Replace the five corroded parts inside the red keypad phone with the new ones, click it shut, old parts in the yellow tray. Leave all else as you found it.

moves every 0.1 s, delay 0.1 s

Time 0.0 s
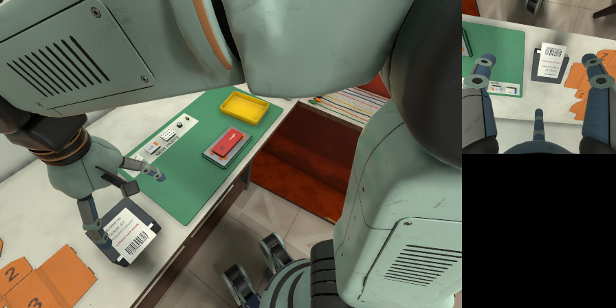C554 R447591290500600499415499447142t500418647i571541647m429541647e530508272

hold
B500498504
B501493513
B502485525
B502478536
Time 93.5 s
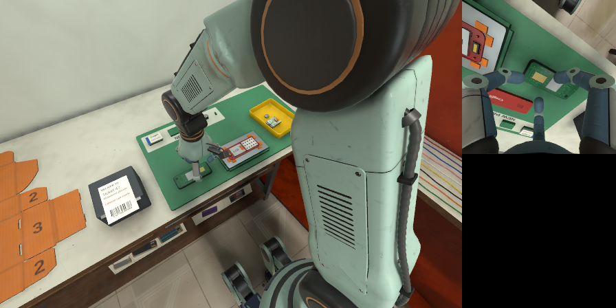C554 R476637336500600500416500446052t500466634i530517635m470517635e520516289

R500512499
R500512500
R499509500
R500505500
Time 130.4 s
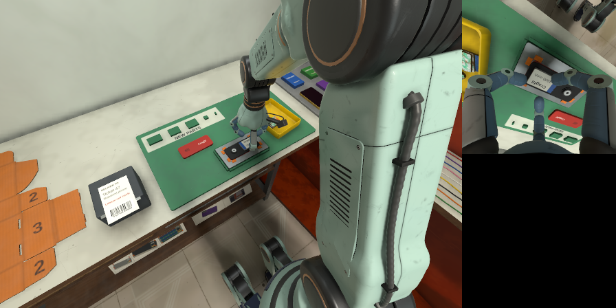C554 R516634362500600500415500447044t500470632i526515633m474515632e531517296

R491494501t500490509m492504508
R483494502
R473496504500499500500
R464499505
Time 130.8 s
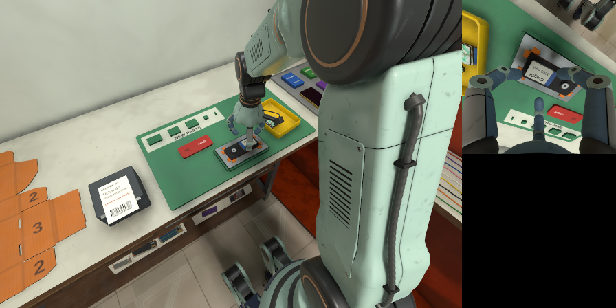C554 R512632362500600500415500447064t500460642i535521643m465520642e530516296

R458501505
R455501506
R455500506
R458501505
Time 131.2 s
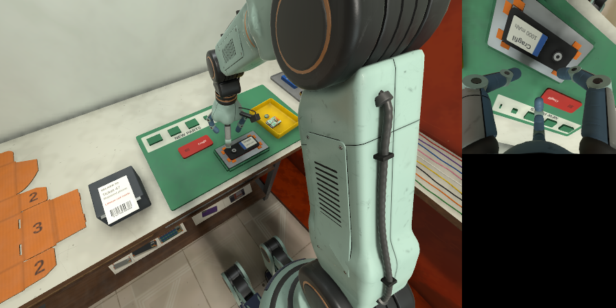C554 R494631365500600500416500446065t500460642i535521643m465520642e524520299

R466504504
R475508503
R486510502
R495509501
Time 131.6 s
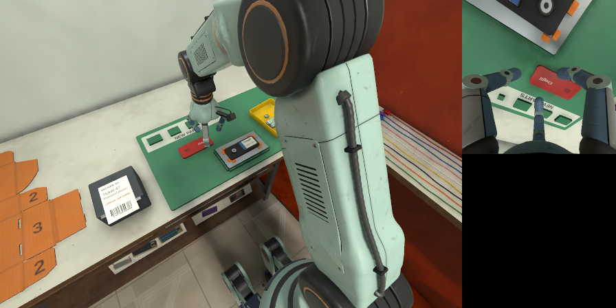C554 R479633366500600500416500446065t500459642i535521643m465520642e517525304

R499505500
hold
hold
R500500500
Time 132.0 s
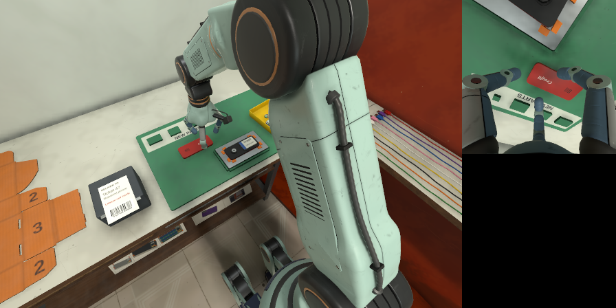C554 R478636367500600500416500446065t500459642i535521643m465520642e516526305

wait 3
R500504500
R499509500
R499512499500499500500
R499512499
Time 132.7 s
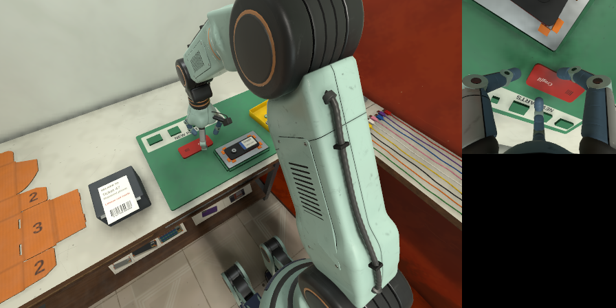C554 R477638367500600500416500446065t500459642i535521643m465520642e516527305

R500508500500499500500
R500504500
R500502500
hold
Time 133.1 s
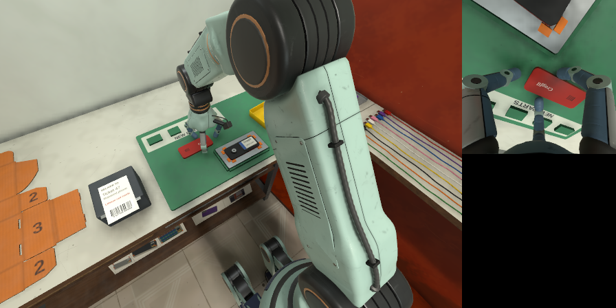C554 R477641366500600500416500445065t500459642i535521643m465520642e515528307

hold
Rt500503498i495497493m506497493
R500501500t500510494i490494490m511494490
Rt500512491i492495493m508496493
Rt500505497i499499501m501499501
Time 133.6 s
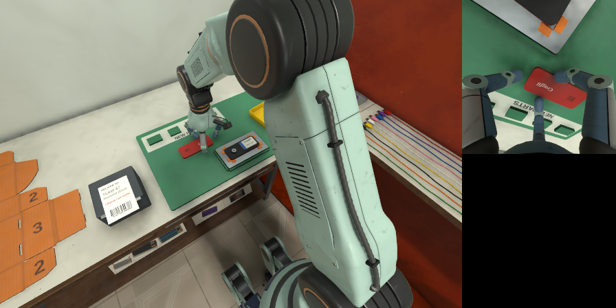C554 R477642366500600500416500445053t500466639i530517636m470516636e515528307

Ri495499502m504499502
hold
Rt500500499i495498499m505498499
Rt500501499i495498498m505498498
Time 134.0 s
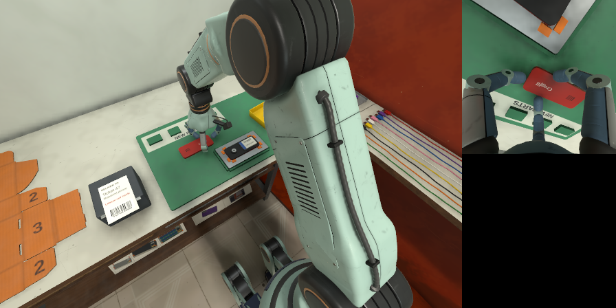C554 R477641366500600500416500445050t500468637i530516638m470516638e515528307

hold
R500499500
R500496500
R500491500
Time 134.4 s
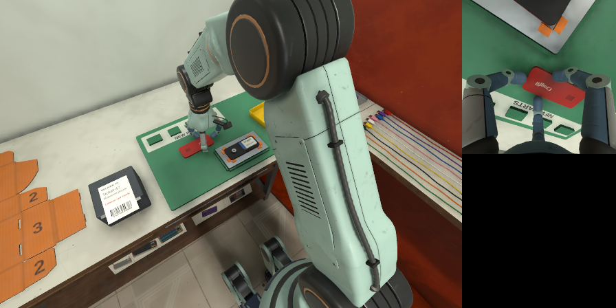C554 R477641366500600500416500445049t500469636i530515638m470515638e515528307

R501486500
R507480500
R516476498
R528481497
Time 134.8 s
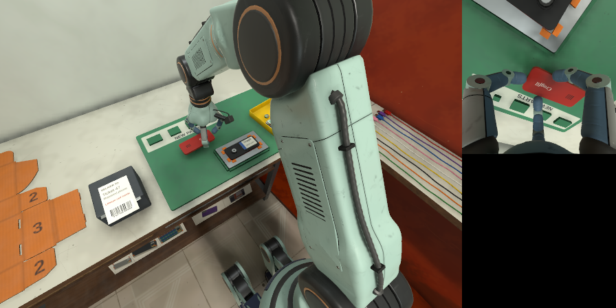C554 R479634366500600500416500445049t500469636i530515638m470515638e517526304

R538492496500501500500
R543499495
R544500495
R544499495
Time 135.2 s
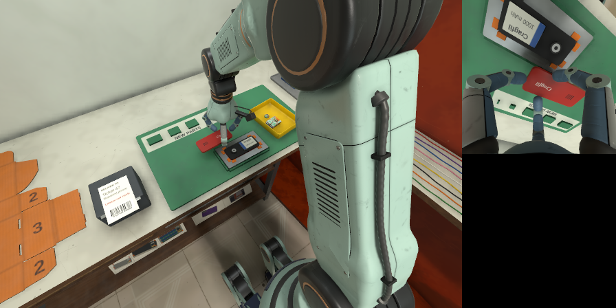C554 R496631364499600500416499446049t500469636i530515638m470515638e524520299

R541499496
R536501496500501499500
R528503497
R519505498
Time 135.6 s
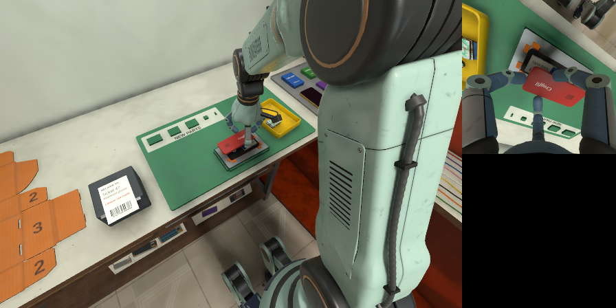C554 R513631363499600501415500447049t500469636i530515638m470515638e530516295

R509506499
R503506499
hold
hold
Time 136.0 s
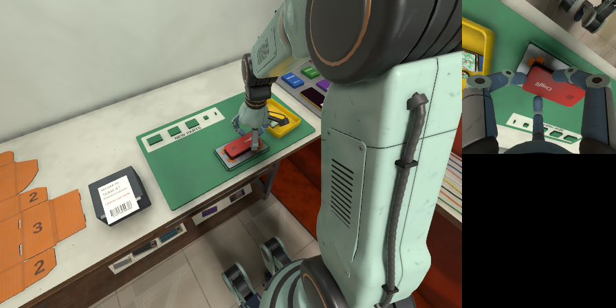C554 R517633362500600500415500447049t500469636i530515638m470515638e531516296

hold
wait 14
R500502500498500502500
R501505500497501504500
R501506501498501503500
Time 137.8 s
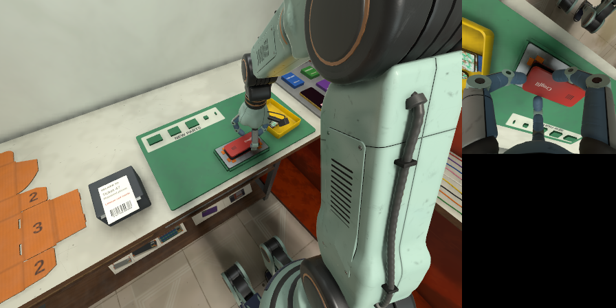C554 R517633362499600499415499447049t500469636i530515638m470515638e531517296

R500506500
R500505500
R500504500
R500502500
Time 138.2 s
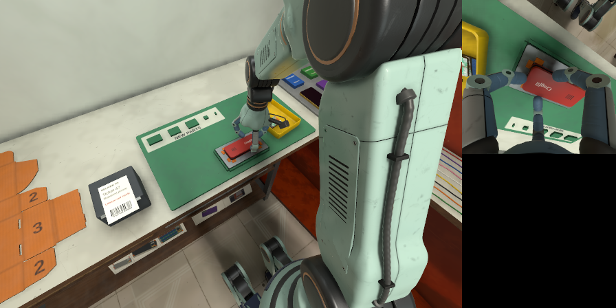C554 R517636362496600498415495447049t500469636i530515638m470515638e531518298

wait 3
Rt500498502i497501500m502501500
Rt500494504i501503502m498503502
Rt500492504i504505503m496505503
Rm496504503
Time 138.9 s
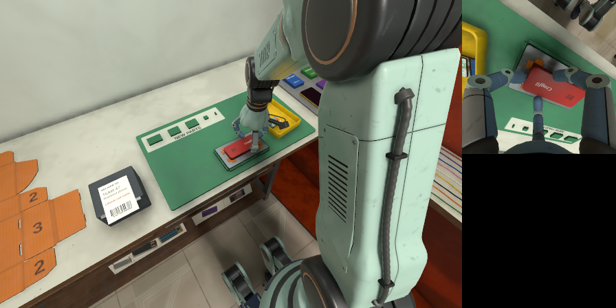C554 R517636362496600498415495447051t500467638i530516638m470516638e531518299

Rt500497501i504503502
Ri501501500
hold
hold
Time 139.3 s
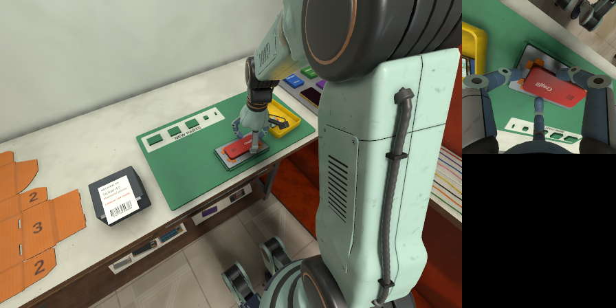C554 R517636362496600498415495448062t500461641i534520641m466519641e531518299

R500497500
R500494500
R500494500501499498500
R500495500503499496500
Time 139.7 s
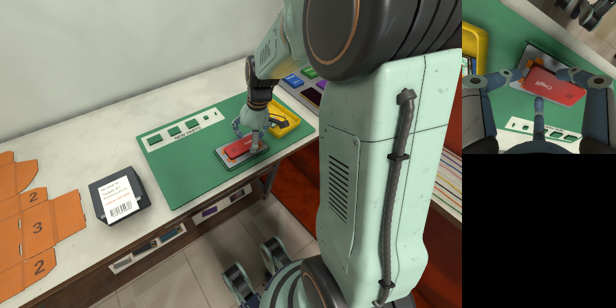C554 R517635362496600498415495447062t500461641i534520641m466519641e531517298

R499497500
hold
R500500500
hold
R499500499t500503498i493496492m507496492
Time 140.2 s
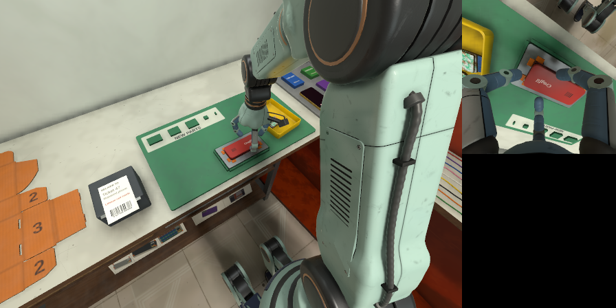C554 R517634362500600500415500447062t500461641i534520641m466519641e531517296

R496500498t500513492i490494492m510494492
R493500496i490494493m510495493
R492500495t500508494i492495497m508496497
R491500494t500502498i495497499m505497499
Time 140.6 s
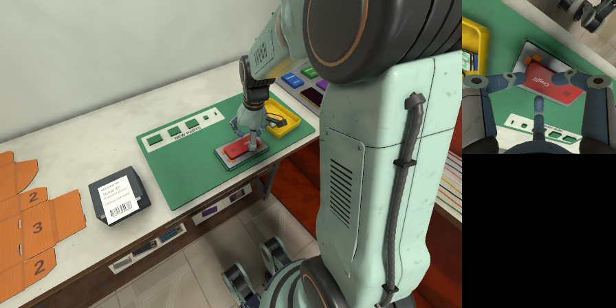C554 R515634361500600500415500447042t500472634i525515633m475514634e531516296

R491500494t500501500i497498500
R491501494t500499502
R491503495t500506496i489494494m511493493
R493504496t500503499i497499499m503498499
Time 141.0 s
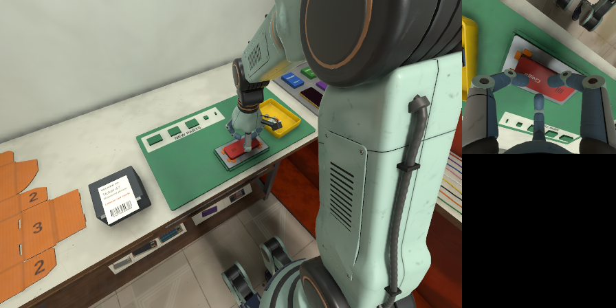C554 R511634359500600500415500447033t500474633i520512632m480512633e530516294

R496504497i502501501m498501501
R498504499
R499503500t500500501i504502502
hold
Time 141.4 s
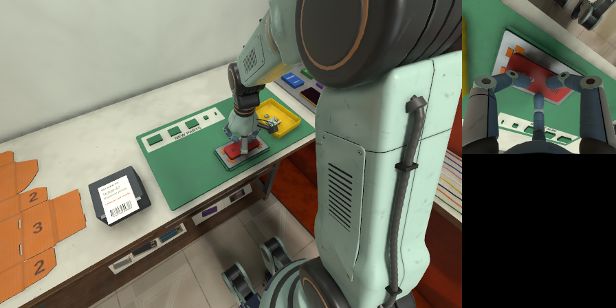C554 R509636357500600500415500447028t500477632i518511632m481510632e529516295

hold
hold
R500502500
R500505500
R500506500
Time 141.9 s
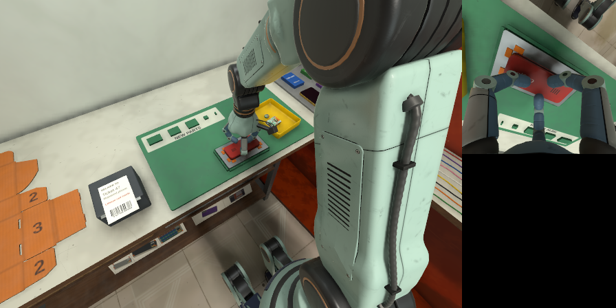C554 R509637357500600500415500447030t500477633i520511633m480511632e529517295

R500507500
R500509500
R500511500m500500501
R500512500
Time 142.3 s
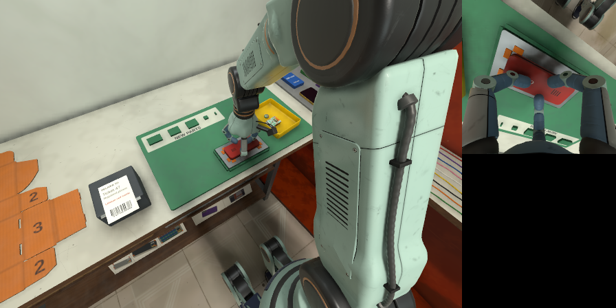C554 R509638358500600500415500447030t500477631i520512631m480511631e528517296

R500513500t500500502i500500502m500500502
Rt500500502i501500502m499500502
Rt500500502m499500502
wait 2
R499508499t500498504i502501504m498501504
R500502499t500491511i509505510m491505510
R500491500t500481514i518510515m482510515
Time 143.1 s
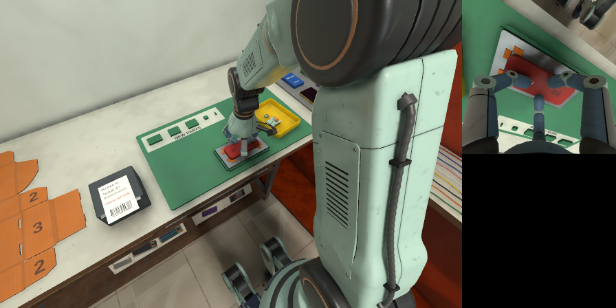C554 R509638358500600501415500447030t500477632i520511631m480511631e528517296

R501479500t500475514i521512514m479512514
R507467498t500477507i520511509m480512509
R514458497t500490502i508505503m491505503
R522459495t500498501m497501501
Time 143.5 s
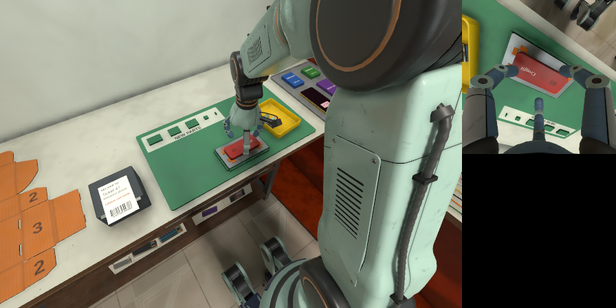C554 R511626357500600500415500447080t500452646i542524647m458524647e531514291

R528465494t500501500i499500500m501499500
R528472494
R524479494
R517486496
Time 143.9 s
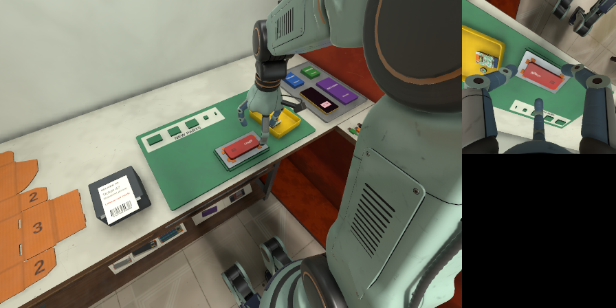C554 R522612354499600500415500447081t500452647i542525647m458524647e535509279

R510491498
hold
R501499500
hold
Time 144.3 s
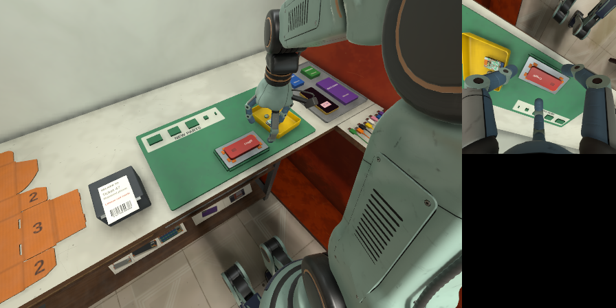C554 R526609353499600500415500447081t500452647i542525647m458524647e536508276

hold
hold
hold
hold
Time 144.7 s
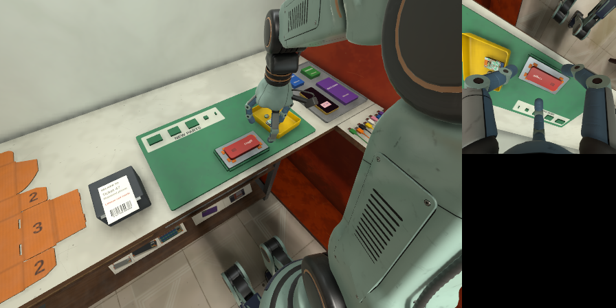C554 R526609353500600500415500447081t500452647i542525647m458524647e536508276

hold
hold
hold
hold
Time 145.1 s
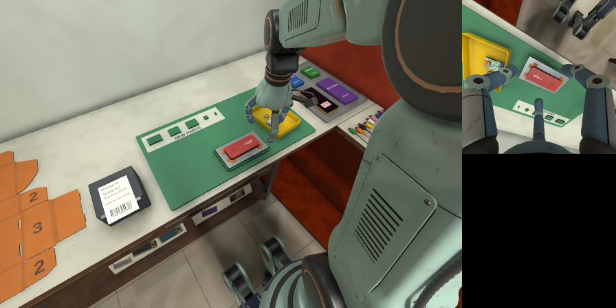C554 R526609353500600500415500447081t500452647i542525647m458524647e536508276

done
